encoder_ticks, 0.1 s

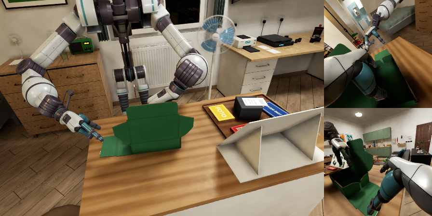R joints 38 54 -43 96 97 -26 1, 697 -198 95, 8 70 -71, 93 20 30, 86, tips 21 -14 152, 21 130 152, 8 54 93. L joints 60 22 -38 74 79 -90 -56, 738 77 136, -4 -3 -100, 1 100 -3, 60, tips 21 -3 153, 21 -113 154, 9 -54 93. Torso joints 565. Base. Camera 1359 -29 640, -80 16 -57, 23 97 -5
2480,2657,1555,3145,3157,1749,2057,86,21,-14,152,21,130,152,8,54,93,2727,2303,1621,2895,2949,1024,1407,60,21,-3,153,21,-113,154,9,-54,93,565,0,0,2048

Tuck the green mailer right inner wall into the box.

2487,2653,1557,3138,3165,1729,2026,76,21,-10,153,21,116,154,8,55,93,2725,2307,1608,2890,2954,1038,1400,61,21,-3,153,22,-113,154,9,-54,93,564,0,0,2048
